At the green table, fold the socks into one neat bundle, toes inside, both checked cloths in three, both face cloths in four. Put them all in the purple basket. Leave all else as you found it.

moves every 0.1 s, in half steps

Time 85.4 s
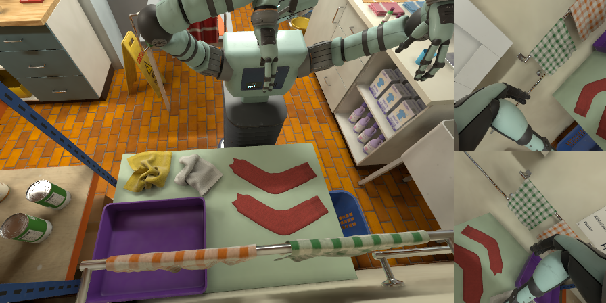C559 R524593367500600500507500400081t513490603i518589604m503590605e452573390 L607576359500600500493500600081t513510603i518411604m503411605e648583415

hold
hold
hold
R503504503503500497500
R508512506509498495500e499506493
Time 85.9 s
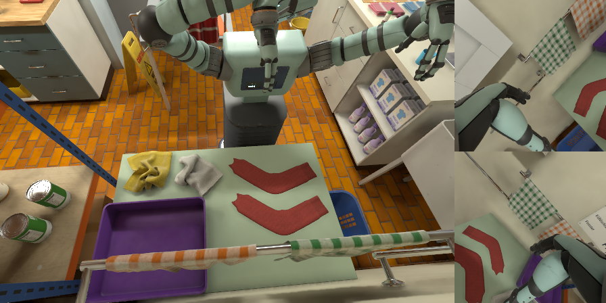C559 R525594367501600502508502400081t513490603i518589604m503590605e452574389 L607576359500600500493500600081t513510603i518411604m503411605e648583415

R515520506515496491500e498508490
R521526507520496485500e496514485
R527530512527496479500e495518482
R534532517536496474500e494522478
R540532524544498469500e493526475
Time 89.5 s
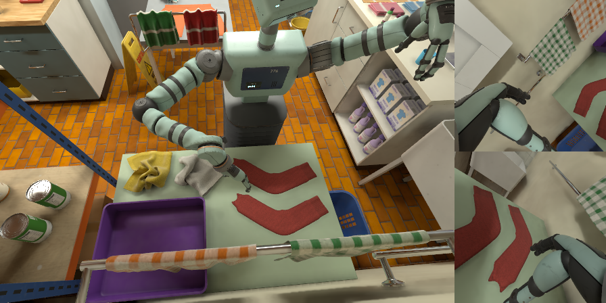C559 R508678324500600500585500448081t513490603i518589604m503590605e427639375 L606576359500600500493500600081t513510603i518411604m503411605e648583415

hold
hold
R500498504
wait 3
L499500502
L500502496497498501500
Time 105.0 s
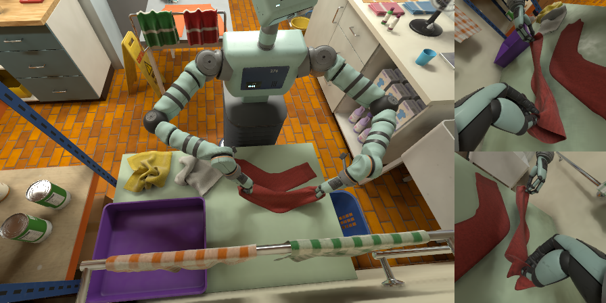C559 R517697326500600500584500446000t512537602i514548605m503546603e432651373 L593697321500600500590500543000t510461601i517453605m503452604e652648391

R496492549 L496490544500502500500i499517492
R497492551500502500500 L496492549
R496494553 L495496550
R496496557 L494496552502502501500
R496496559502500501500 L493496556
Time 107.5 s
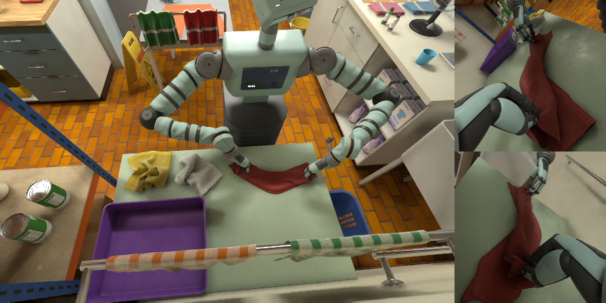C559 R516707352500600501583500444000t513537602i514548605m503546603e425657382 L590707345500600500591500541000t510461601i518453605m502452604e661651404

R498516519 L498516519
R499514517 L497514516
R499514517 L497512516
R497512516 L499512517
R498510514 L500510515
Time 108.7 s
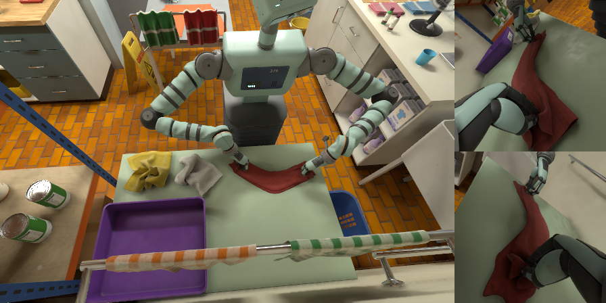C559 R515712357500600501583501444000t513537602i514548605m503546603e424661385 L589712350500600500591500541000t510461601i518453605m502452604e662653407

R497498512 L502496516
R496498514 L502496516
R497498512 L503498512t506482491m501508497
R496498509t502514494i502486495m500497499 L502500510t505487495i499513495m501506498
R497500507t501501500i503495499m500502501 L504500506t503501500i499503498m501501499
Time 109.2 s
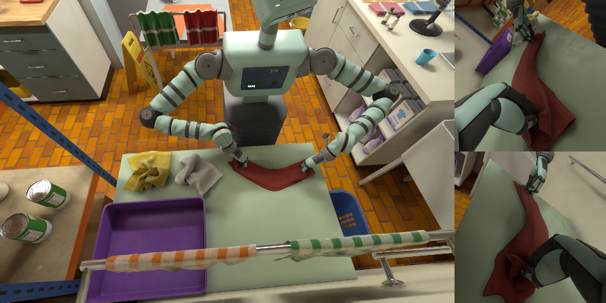C559 R514711360500600500583500444000t513537602i515548605m503546604e423661386 L590711354500600500591500541000t510461602i519453605m503452605e664652410

R495500507t500492502i503502500m500505502 L505500504t503510502i499497500m501498500
R495500507t500491502i502503500 L506500507t502511503i499497500
R495500507t499487501i502507500m500507501 L506498507t503514503i500494501m500495501
R492500508t500494501i501504501m500503501 L505498504t501508502m500497501
R492500508t500494500i500505500m500505500 L505500504t500506500i500495500m500495500
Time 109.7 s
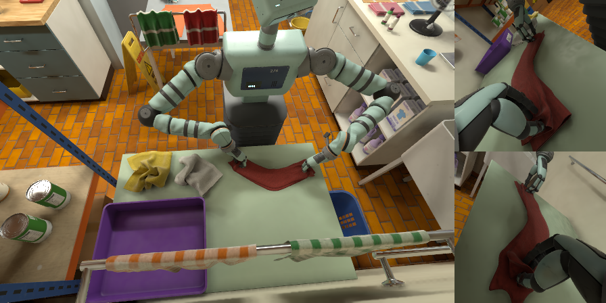C559 R513711361500600500583500444015t513525604i518553605m503553605e421660387 L592711354500600500591500541015t513475605i518447606m503448605e664651411

R493500506t500498500i500502500m500502500 L507500505t499501500i500499500m500498500
R493500506t500495500i500505500m500505500 L507500505t500504500i500496500m500495500
R493500506t500498500i500502500m500502500 L507500505t500501500i500498500m500498500
R494500504t500494500i500506500m500506500 L507500503t500505500i500494500m500494500
R494500504t500498500i500502500m500502500 L505500502t500501500i500499500m500499500
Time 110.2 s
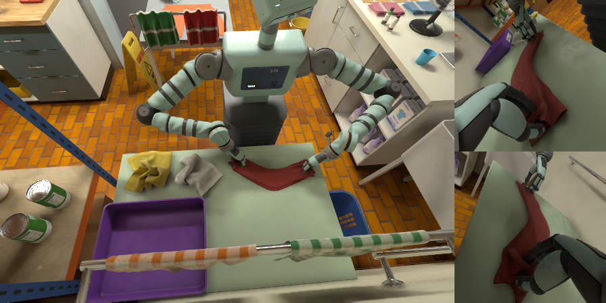C559 R511712362500600501583500444027t512520604i518559605m503560605e420659389 L594711355500600500591500541025t513479605i518442605m503441605e665650413

R494500504t500493500i500506500m500506500 L505500504t500506500i500494500m500494500
R494500504t500498500i500502500m500502500 L505500504t500502500i500499500m500499500
R494500504t500493500i500507500m500506500 L505500502t500507500i500494500m500494500
R496500505t500498500i500502500m500501500 L504500502t500501500i500499500m500499500
R496500505t500493500i500506500m500506500 L503500503t500506500i500494500m500494500
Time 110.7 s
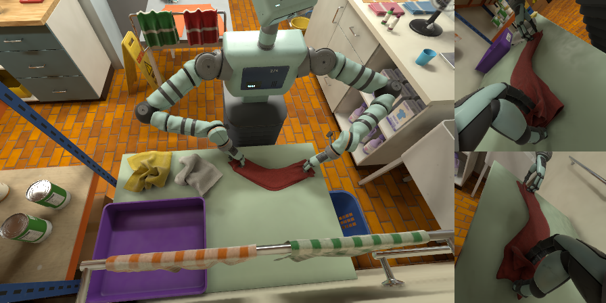C559 R510712363500600501583500444038t512514604i518565605m503565606e419659390 L595712356500600500591500541035t513484605i518437606m503437605e666650414

R497500503t500498500i500501500m500502500 Lt500501500i500499500m500499500
Rt500493500i500506500m500507500 L501498503t500506500i500494500m500494500
R499500502i500505500 Lt500506500i500494500m500495500
hold
hold
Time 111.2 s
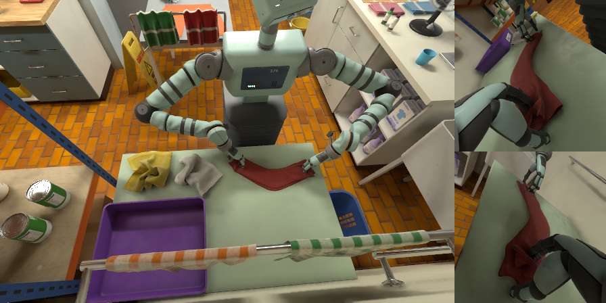C559 R509712363500600501583501444052t512507604i518572605m503572606e418658391 L595712356500600500591500541049t512492605i518430606m503430605e666649414

hold
R498498504t501498500i500502500m500502500 Lt500501500i500499500m500498500
R498492504 L502492501
R499486502i500502500m500502500 L501484503t500502500i500498500m500498500
R500476500t500498500 L499476502i500499500
R499466502t500498500i500502500m500502500 L499466502t500502500i500498500m500498500
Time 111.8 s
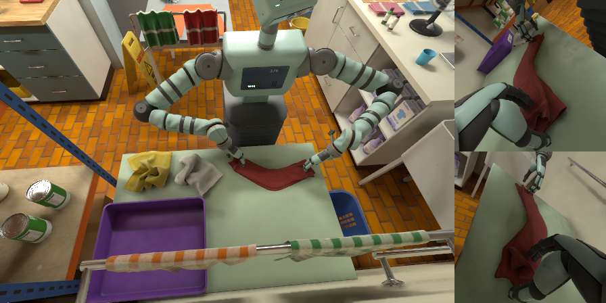C559 R509708363500600500583500444057t513505604i518574605m503574606e418656390 L595707356500600500591500541053t512493605i518428606m503428605e666648414

R499460502 L499460502m500499500
R501462503 L499462502
R501476503 L499476502
hold
hold
hold
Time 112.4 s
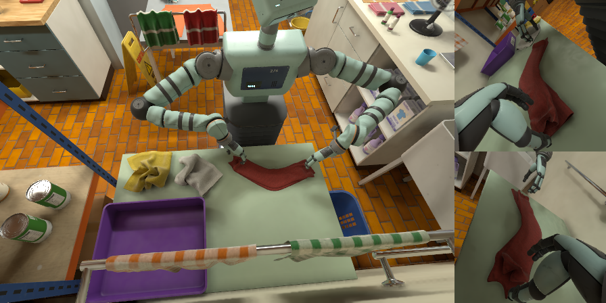C559 R509701363500600501583501444059t513504604i518575605m503575606e418651389 L595701356500600500591500541055t512494605i518427606m503427605e667644415

R504514502499498497500t500501500i500499500m500499500 L495514496499498502500t500501500
R506528501495498496500t500502500i500498500m500498500 L490528489498496504500t501495500i500503500m500502500
R506530501495498496500t500505500i499497500 L489532486498498505500t500500499i500501500
R506528501496496494500t500502500m500498500 L490528489498498505500t500497500i500504500m500505500
R505526502496496494500t500504500i500498500 L493524495497496503500t500497500i500504500m500505500e496512494
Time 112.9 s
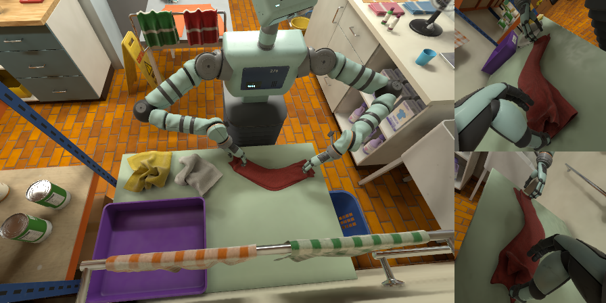C559 R511708363503600498584496446054t513507604i517573605m503573606e418657391 L593708353497600499590503543051t513492605i518429606m503429605e665650413

R503522503t499500500i500499500 L496520498497496503500t500495500
R501518503499498497500t500499500 L498518499t500498500i500501500m500501500
R499516502t500499500 L500516500t501490499i500507499m500504499
R499514502 L499512502t500499500i500501500m500501500
R500508500 L499506502t500492499i500506499m500504499
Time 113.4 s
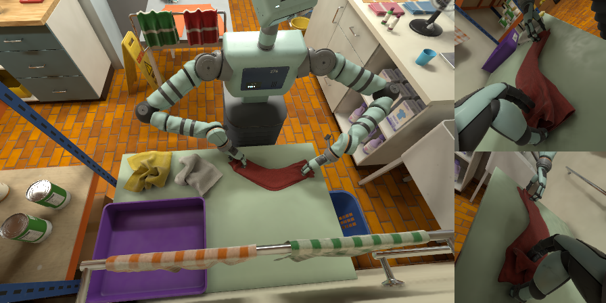C559 R512713363506600497585494448053t513507604i518572605m503573606e418661392 L593713352495600498590505544037t513485604i518435605m503435605e665652412

R499504502m500499500 L499504502t499503500i500499500m500499500
R499504502 Li500498500
Lt500506500m500498501
hold
Rt500502500i500499500 Lt500498500i500501500
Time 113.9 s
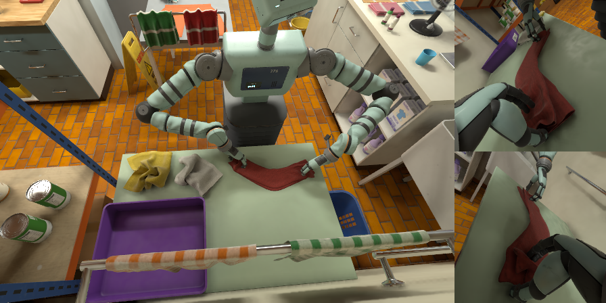C559 R512713363506600497585494448053t512507604i518572605m503573605e418661392 L592713352495600498590505544040t513487604i518434605m503434605e665652412

Rt500508500i500496500m500497500 Lt500492500i500505500m500501500
R500504500t501514499i500491499m500495499 Lt501488499i500507500m500503500
Rt501518498i500489499m500494499 Lt501489498i500507499
Rt501520497i500488499m500492499 L500502500t501489498i500508499m500505500
Rt500494501i500502501m500498501 Lt500495499i500505499
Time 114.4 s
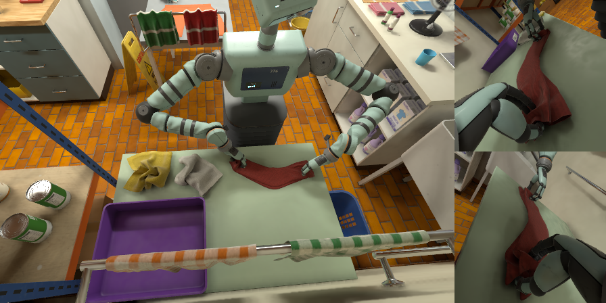C559 R512713363506600497585493448029t513523603i518563605m503567604e418661392 L592713352495600498590505544023t514475603i518441605m503437605e665652412

R502502501t499494502i500501501m500501501 L499502502i500504500m500504500
Rt499490502i500504501m500499501 L497502501t500501501
R501504498t500499500i500499500m501500500 Lt500500501m500502500
R503504499t500498500m500495500 L498502499t500501501m500502500
R503504499t500501500i500496500m500495500 Lt500496499i500503499m500503500
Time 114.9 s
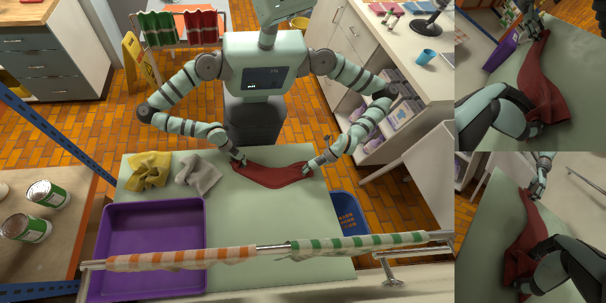C559 R512713362506600497585493448034t513517604i517563605m504565605e419661392 L592713352495600498590506544018t513473603i518445605m503441604e664653412

R503502499m500495500 L498502499m500503500
R503502499t500505500i500496500m500495500 L498500499t500492498i500505499m500504500
R503502499m500495500 L498500499t501492498i499506499m500504500
R503502499t500509498i500494498m500497499 L497502501t501487495i499510497m500506498
R503502499t501519495i500487497m500493498 L497502501t501487495i499510497m500506498
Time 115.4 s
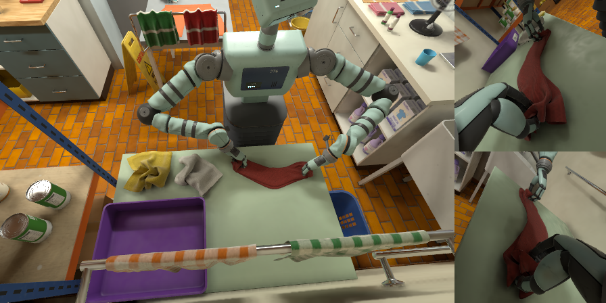C559 R513713362506600497585493448024t513522604i517557605m504560605e419662391 L591713351495600498590505544005t514466601i517450604m503446604e664653411

Rt503526490i500482494m500490497 L497500501t501486494i500511496m500506498
R500502500i499485495 L497500501t502488495
R500500500t502515493i499488495m500493498
Rt499488504i500506502m500500502 Lt501490496i499509497m500504499
Rt500497502i500500501 Lt501492498i499508498m500503500
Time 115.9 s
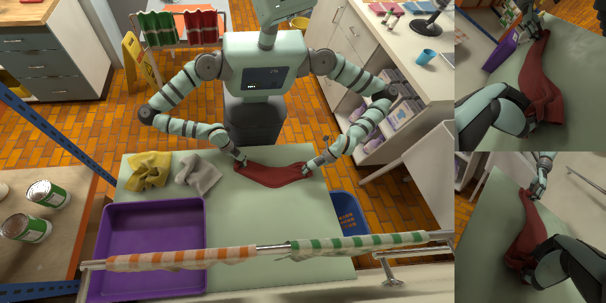C559 R514713361506600497585493448004t513535601i517550603m503552603e420662390 L591713351495600498590505544002t514464601i518450604m503449603e664653411

Rt501506498i500494499m500498500 Lt501490496i499510497m501504499
R502502501t502521491i500486495m500493497 Lt501487495i500512496m501505499
Rt502519492i500487495 L498502499t501488495i500511496
Rt499494502i500503501m500502501 Lt501490496i500510497
Rt499501500i500499500m500500501 Lt501491497i499509497
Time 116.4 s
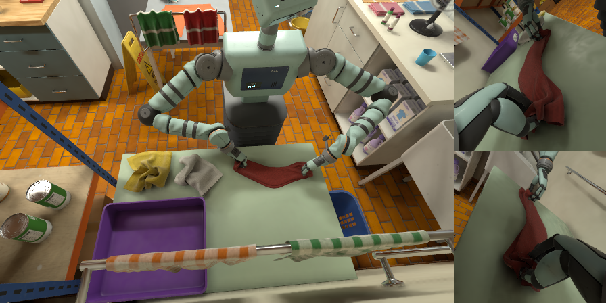C559 R514713361506600497585493448005t514533603i518549604m503551604e420662390 L590713351495600498590505544002t514465602i518450605m504450604e664653411

Rt500506498i499495499m500498500 Lt500492497i499508497
Rt501511496i500493498m500496499 Lt501490496i499510496
Rt502518492i499488495m500494498 Lt501486494i500512495m500505498
Rt499494502i500504501m500497501 Lm500506498
Rt500503499i500498499m500499500 Lt501485494i499513495
Rt501512495i500491497m501497498
Rt502519492i500488495m501495497
Rt499495502i500504501m500499501 Lt501486494
Rt499500500i499500500m500500501 Lt501487494i500512495
Rt500509497i499494498m500497499 Lt501488495i500512496m500505498
Rt502518493i499489496m500495498 Li500511496
Rt502516493m500495498 Lt501489495
Rt499500500i501500500m500500501 Lt501489496
Rt500506498i501496499m500498499 Lt501490496i500510496
Rt501512495i500493497m500496498
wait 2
Rt501515494i500491497m500495498 Lt501487495i500512496
Rt502520491i500487495m501493498 Lt502483492i500514494m500507497
Rt503522489i499486494m501492497 Lt502481491i499516493m500508497
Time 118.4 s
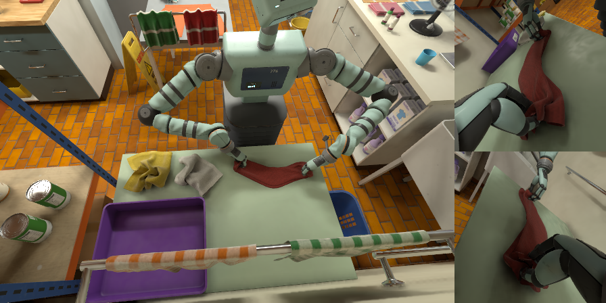C559 R514713361506600497585493448002t514534603i518548604m504549605e420662390 L590713351495600498590505544001t514465603i518451605m504450604e664653411

Rt503523488i499485493 Lt502479489i499517492
Rm500492496
Lm500508496
Lt501478489m500509496
Li493515493
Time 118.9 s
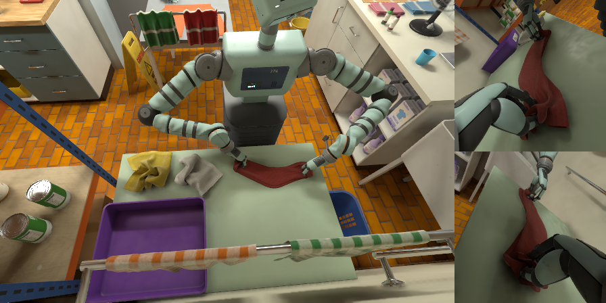C559 R514713361506600497585493448001t514535603i518548604m504549604e420662390 L590713351495600498590505544000t514465603i524454604m503451605e664653411

hold
hold
Li497516493
hold
hold
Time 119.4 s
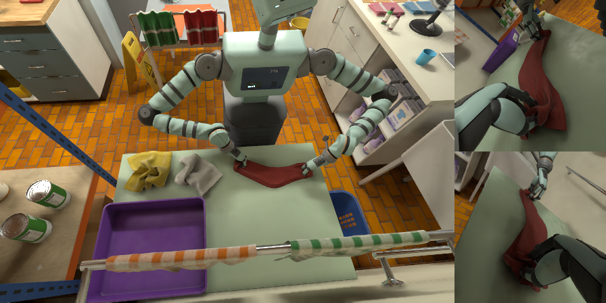C559 R514713361506600497585493448001t514535603i518548604m504549604e420662390 L590713351495600498589505544000t513464603i524456604m503451604e664653411

Lt503478489i493512495
hold
Li493512494m501509496
Lt504478489i496515493
hold
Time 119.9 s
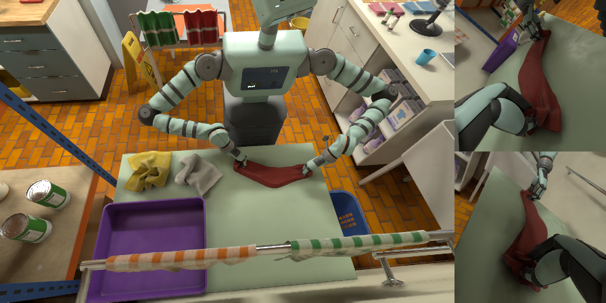C559 R514713361506600497585493448001t514535603i518548604m504549604e420662390 L590713351495600498590505544000t508464602i514454604m503451605e664653411

Li502516492
Lm501510496
hold
R502494501
R505484498499498502500
R510478498501496503500
R512476497501494503500
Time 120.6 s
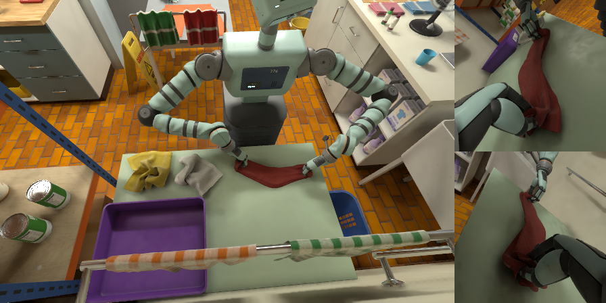C559 R515710361505600497586495449001t514535603i518548604m504549604e421661388 L590713351495600498590505544000t508464603i514454604m503451605e664653411

R515476496
R516478494502496501500
R518478495502494501500
R518478493501496503500
R521478492501494503500
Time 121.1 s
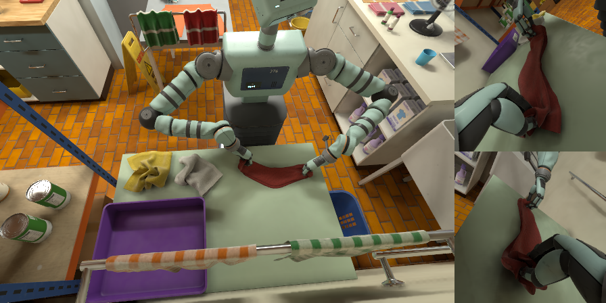C559 R520704359503600498588497453001t514535603i518548604m504549604e425657382 L590713351495600498589505544000t508464603i514454604m503451605e664653411

R523478493503492503500m500492497
R524480491502492505500
R529480489502492505500
R532480488502490505500i499484493
R536482488500490504500
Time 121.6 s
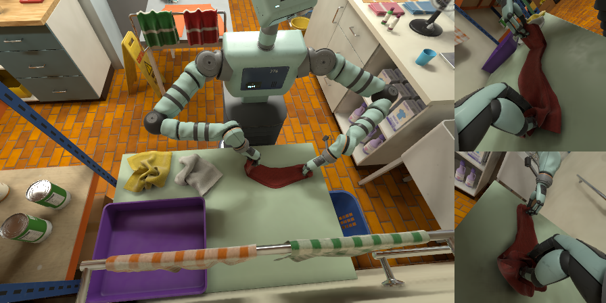C559 R527698356498600501592502460001t515534603i520548604m503548604e433653373 L590713351495600498589505544000t508464603i514454604m503451605e664653411

R539482487500492504500
R540482485502492505500t501523489i494487495m501493497
R529486489503494503500
hold
Rt503523488i495485493m500492496
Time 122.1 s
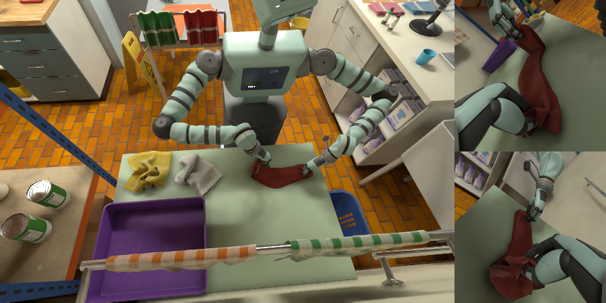C559 R535695352495600502594506466000t513537603i521547605m504547604e442651366 L590713351495600498590505544000t508464603i514454604m503451605e664653411

R499500502498500499500m500491496
hold
R499500502i495484493
hold
R510502498501498503500
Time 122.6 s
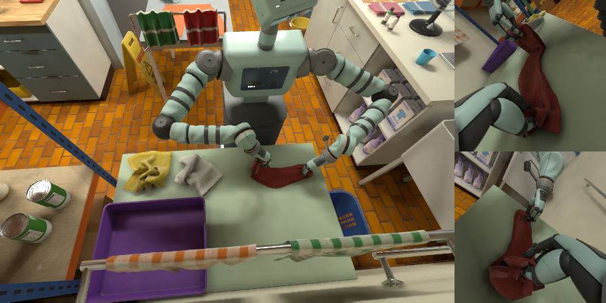C559 R535695352495600502594505466000t513537603i524545604m503547605e442651366 L590713351495600498589505544000t508464603i514454604m503451605e664653411

R525506493502494505500t503524488i492487494
R535508491501492507500m501491496
R535508489501492507500i494485493
R533510490501492507500t505524487i500482491
R532514492501492507500
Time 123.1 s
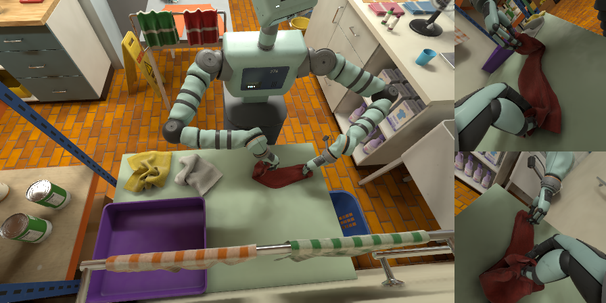C559 R543697350488599503595512473000t513537603i521546605m503547605e453651361 L590713351495600498590505544000t508464603i514454604m503451605e664653411

R531514494501492507500i495483492m501490495
R529516493501492507500
R527518494501492507500
R525518493501494507500
R523522493500494509500
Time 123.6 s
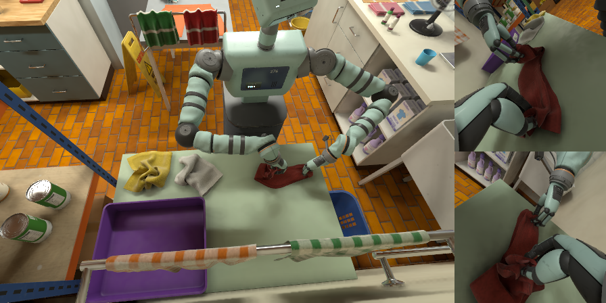C559 R550702348481598504596519480000t512537603i521546605m502547605e465652358 L590713351495600498589505544000t508464603i514454604m503451605e664653411

R522526494500494509500
R522526494501494507500
R519528496501494507500
R514522498499496506500
hold
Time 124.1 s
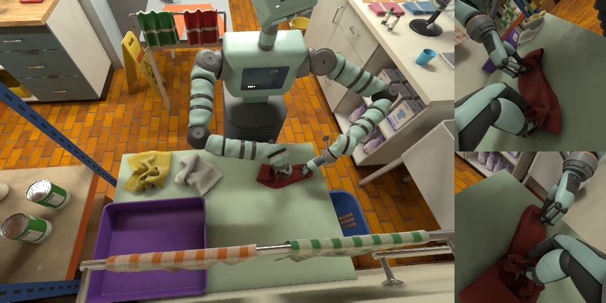C559 R556709346473596505595527485000t512537603i521546605m502547605e474654358 L590713351495600498589505544000t508464603i514454604m503451605e664653411

hold
hold
Rt503521489i496485493m501491496
Rt502510495i497492496m501496498
Rt500497500i497499499m501500500
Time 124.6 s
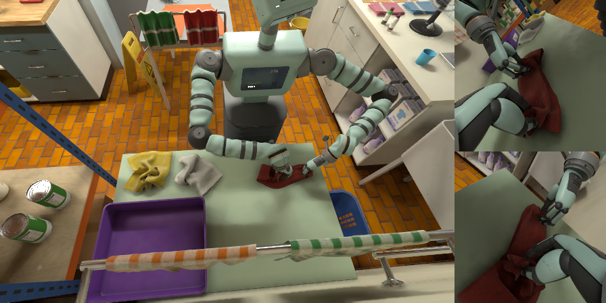C559 R556709346472596504595528486000t513536603i522546605m502547605e475654358 L590713351495600498590505544000t508464603i514454604m503451605e664653411

Rt500494501i496503500m501502500
Rt501493501
Rt501495501i497501500
Rt501494500i498504500m500504500
Rt500497500i499503500m500503500
